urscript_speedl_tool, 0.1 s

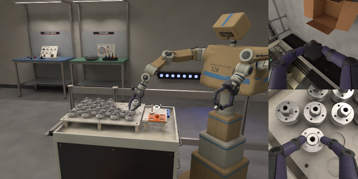R -16 512 1320, -43 84 -34, -62 0 79, 30, tips 0 -24 146, 0 23 146. L 433 351 953, -62 71 -34, 76 65 -3, 33, tips 0 25 145, 0 -25 146. Base. Camera 623, 0 27 96, 100 0 0

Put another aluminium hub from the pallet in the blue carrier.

speedl(in_tool([0.000, 0.000, 0.000, 0.00, 0.00, 0.00]), a=5) # right
rq_move(212) # right
set_thumb([0.000, 0.010, 0.000]) # right
set_index([0.000, -0.012, 0.000]) # right
speedl(in_tool([0.000, 0.000, 0.000, 0.00, 0.00, 0.00]), a=5) # left
rq_move(219) # left
set_thumb([0.000, 0.000, 0.000]) # left
set_index([0.000, 0.000, 0.000]) # left
set_base([0.000, 0.000, 0.00])
